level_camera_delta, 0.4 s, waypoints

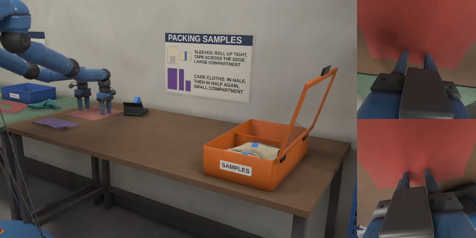R -436 541 2099, 0 100 -1, 56 1 83, 42. L -593 539 2199, 0 100 0, -55 0 -83, 44. Base. Camera 560, 0 27 96, 100 0 0

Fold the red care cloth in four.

R499507500500500500500 L499507500500500500500 B500500500
